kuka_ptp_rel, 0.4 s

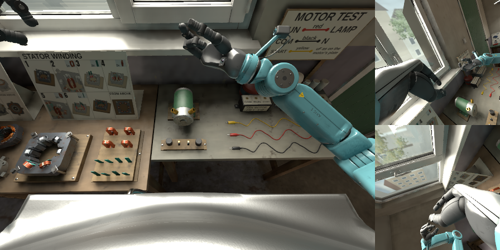R joints 38 37 -43 119 -65 17 -86, 431 -3 1251, -7 72 69, 59 59 -55, 5, tips 15 33 124, 16 61 125, 6 44 75. L joints 37 62 20 134 103 -81 29, 343 238 1299, 17 -50 -85, -79 44 -42, 5, tips 15 -32 124, 16 -61 125, 6 -44 74. Torso joints 378. Base. Head 0 60. Camera 112 0 1417, 50 0 -87, 0 -100 0

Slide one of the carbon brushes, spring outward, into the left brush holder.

R: PTP_REL {A1 -12.40, A2 -3.51, A3 2.42, A4 1.75, A5 3.99, A6 -5.68, A7 -0.15}
R: GRIP(5.0)
L: PTP_REL {A1 -9.49, A2 -8.37, A3 -4.07, A4 2.17, A5 -4.95, A6 0.26, A7 -22.16}
L: GRIP(5.4)
